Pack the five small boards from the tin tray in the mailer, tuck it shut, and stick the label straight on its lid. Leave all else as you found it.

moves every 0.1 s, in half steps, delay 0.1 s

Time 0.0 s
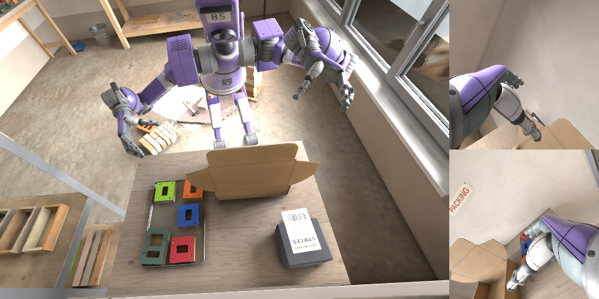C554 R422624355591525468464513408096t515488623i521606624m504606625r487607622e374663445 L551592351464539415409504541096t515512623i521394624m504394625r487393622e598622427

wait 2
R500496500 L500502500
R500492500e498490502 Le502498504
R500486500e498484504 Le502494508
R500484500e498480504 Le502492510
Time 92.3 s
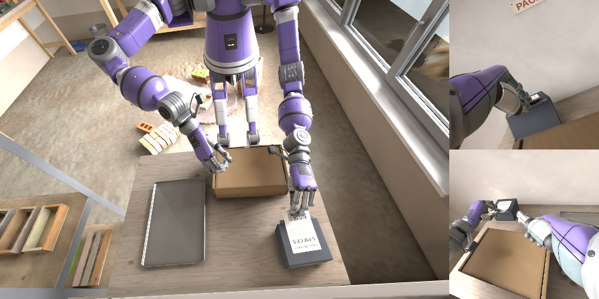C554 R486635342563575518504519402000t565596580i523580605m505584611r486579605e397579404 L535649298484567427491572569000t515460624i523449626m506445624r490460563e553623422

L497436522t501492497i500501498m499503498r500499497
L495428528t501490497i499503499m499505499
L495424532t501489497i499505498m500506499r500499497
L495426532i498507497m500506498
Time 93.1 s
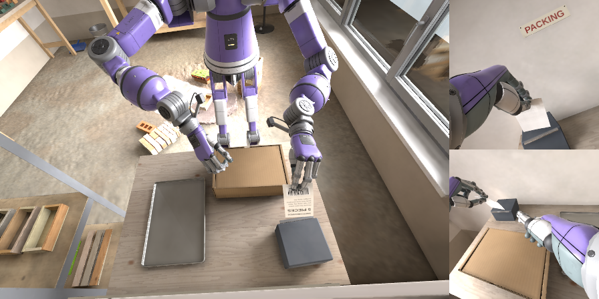C554 R486635342563575518504519402000t565596580i523580605m505584611r486579605e397579405 L534626307484567428491572569000t515459624i524449625m506446624r490457557e577615424

Lr500500499
Li498505498
hold
L502500500
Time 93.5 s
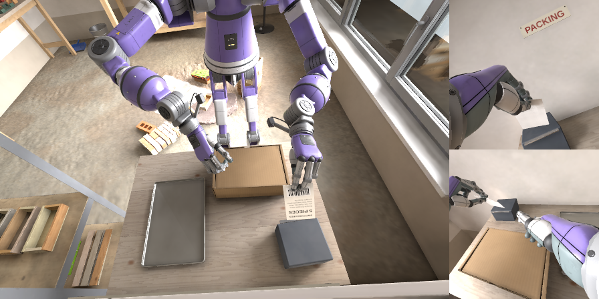C554 R486635342563575518504519402000t565596580i523580605m505584611r486579605e397579405 L534625307483567427491572569000t515459624i524450626m507446624r490457556e577615424

hold
hold
hold
L475502533496502504500
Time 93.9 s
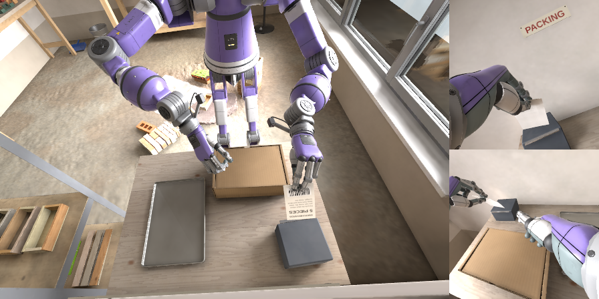C554 R486635342563575518504519402000t565596580i523580605m505584611r486579605e397579405 L534625307483567427491572568000t515459624i524449626m507446624r490457556e577615424

L447504568490502506500e488542548
L434506583486502507500t501492497m499505497
L436504581486502507500t501490497i498506498m499506497
L436506581486504507500t501489496i498507497
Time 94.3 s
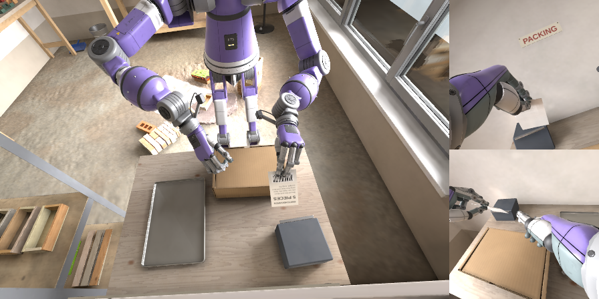C554 R486635342563575518505519402000t565596580i523580605m505584611r486579605e397579404 L524626320480560423489577563000t515459624i524449626m506446624r490457556e575622432

L436506581486504507500i498508497m499507497e459544568
L434506581486504507500e455540570
R504500498 L437508577488502507500e451534570
R524502493 L451522560490502506500e455526560
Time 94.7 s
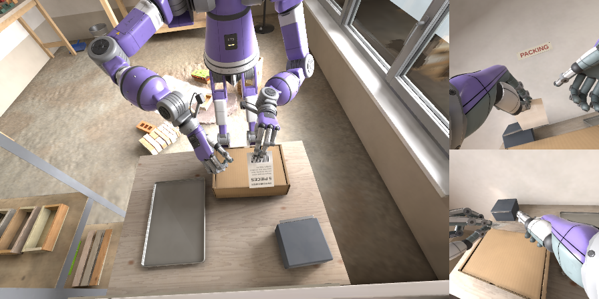C554 R486635342563575518504519402000t565596580i523580605m505584611r486579605e397579404 L510627337475551418486582556000t515459624i524449626m505447624r490457556e566632447

R545504484 L468534543492502504500t501490496i498506497m500505497
R557506480 L485546525496502502500t501489496i498507497m500506497
R557504478e547506468 L495544516t501493498i498505498m500504498
R557508482e549506470 L499542516496500500500
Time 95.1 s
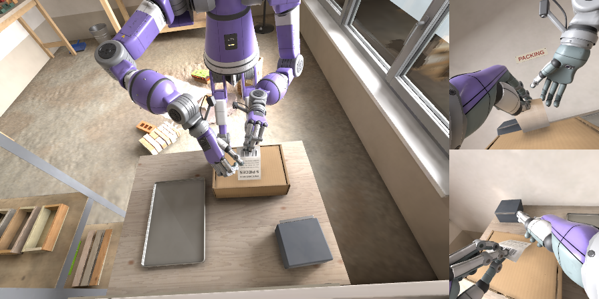C554 R495636339563575518505519402000t565596580i523580605m505584611r486579605e403580400 L504634345473547416485584552000t515459624i524449625m506447624r490457556e559636457

R553512484e547510476 L499538520494498500500
R544516490e541512484 L499534520494500500500
R538520494 L499536518494500500500
R534524497 L501538514494500500500
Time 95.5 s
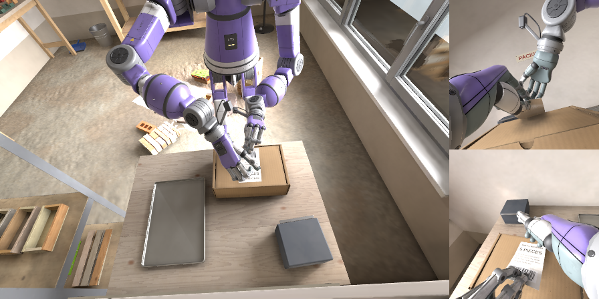C554 R506639336563575518505519402000t565596580i523580605m505584611r486579605e413582395 L504641349473544414485586548000t515460624i523449626m506447624r490457556e559637460

R532526499 L499536512496500500500
R520516501 L500522508
hold
hold
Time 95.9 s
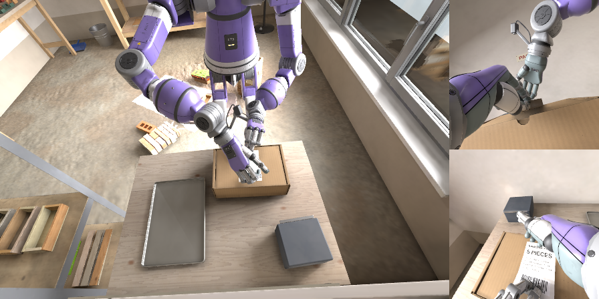C554 R511643336563575518505519402000t565596580i523580605m505584611r486579605e419585394 L504647351473541413485587546000t515460624i523449626m506447624r490457556e561636460

hold
R500514494
R502528490
R502534492
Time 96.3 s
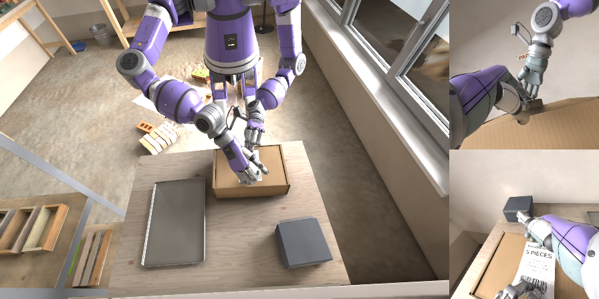C554 R511644335563575518505519402000t565596580i523580605m505584611r486579605e420586394 L504647351473541413485587546000t515460624i523449626m506447624r490457556e561636460

R500528496
R500518500r500500501
R500514506r500502502 Lt501494498i500503499m500503498
R499512520r499503503 Lt500498499i500501499m500501499
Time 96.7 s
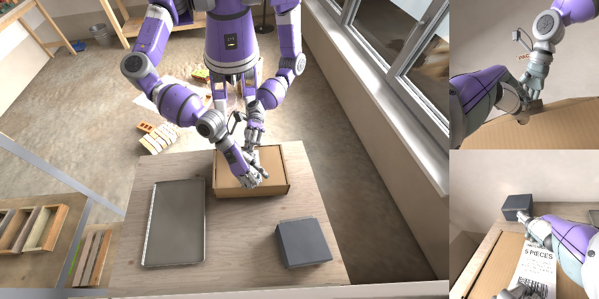C554 R512648334563576516504518402000t565596580i523580605m505584611r487576604e422588394 L504647352473541413485587546000t515460624i523450625m506447624r490457556e561636460

R501512534 L500498498t500501500i500499500m500499500
R500514544r498502503 L500496500i500499500m500499500
R500516546e481510511 L500494500t500502500i500498500m500498500
R498518546r498500503 Lt500503500i500497500m500497500
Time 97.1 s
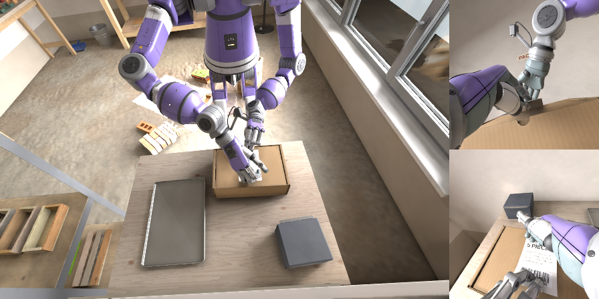C554 R512647340563576516505517401000t565596580i523580605m505584611r488580605e419590396 L504647352473541413485587546000t515461624i524448625m506446624r490457556e561636460

R498520542r498498503 L500496500t500506500i499492500m500494500r500501502
R499520518 L502498510t501508500i500490500m500494501r500501505
R500520494 L501498520t501507500r500503506
R500520490r497501502 L501498520t501504499r500502507
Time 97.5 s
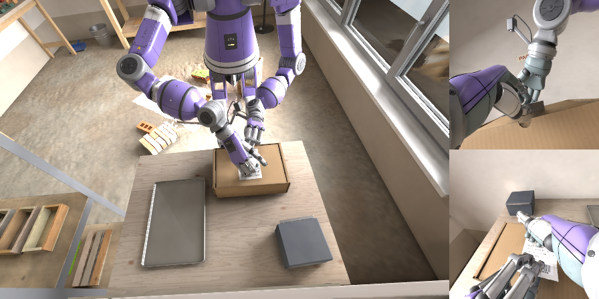C554 R512648344563576516505516401000t565596580i523580605m505584611r488575605e416591397 L504647353473542413485587546016t515470625i523440625m506439625r490458559e561636461

R498518496r497506503 L499496518i500499500r500501505
Rr496508503 L497498516500500500500t502499499
Rr496510504 L497498518t502497499r500500502
Rr496511504 L499498520
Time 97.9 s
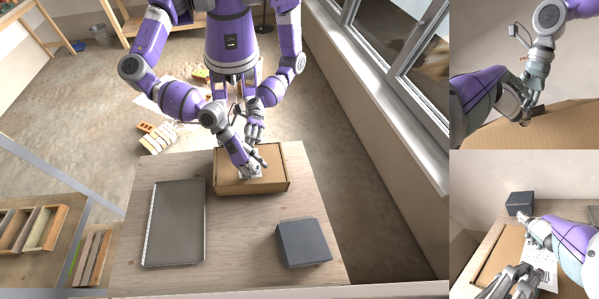C554 R512648343563576516504517401000t565596580i523580605m505584611r488570605e417591397 L504646355474541413485588546020t514473624i523438625m506439625r490460565e562636463

Rr496512504 L499496520t503496499
Rr496514504 L499496518t503495499
Rr496515503 L497496518
Rr496516503 L499500512t500498500
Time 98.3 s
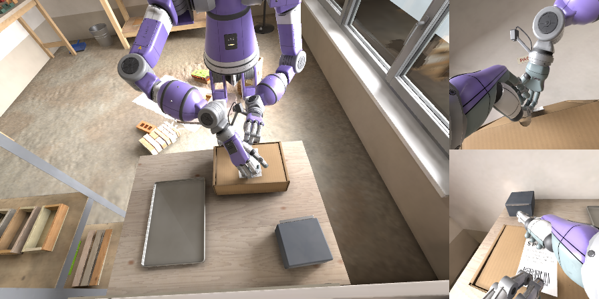C554 R512648343563576515504516401000t565596580i523580605m505584611r487572605e417591397 L504646358474541413485588546017t515470624i523438625m506439625r490460566e563636465

Rr496515503 L500500508
Rr496516503 L501500516t499500501
R494520498 L501498524
Rr495516503 L499500518
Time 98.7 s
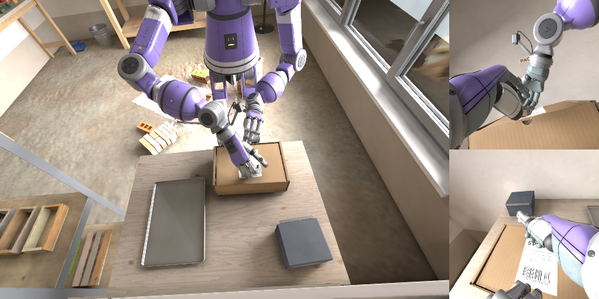C554 R512648343563576516504517401000t565596580i523580605m505584611r487575605e417591397 L504645362474541413485587546015t515468624i523438625m506439625r490460566e563636468

Rr495516504
Rr495516504
Rr496516504
L500500496
Rr496516504
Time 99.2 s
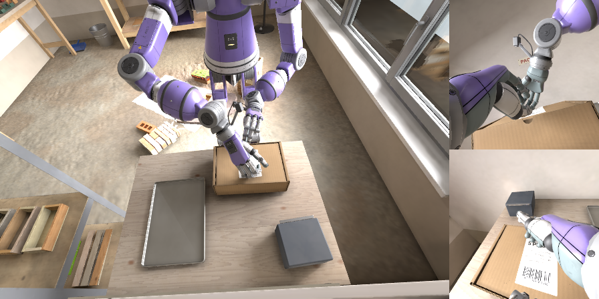C554 R512648343563576516504517401000t565596580i523580605m505584611r486577605e417591397 L504645364474541413485587546015t515468625i523438625m506439625r490460566e564636470

R494520506r496516504 L504498502t500506500i500495500m500494500
R493516518 L510492510t500511500i500489500m500488500
R495514530r496515504 L517488515t500512500i500488500m500488500
R496516538r496510504 L521488513
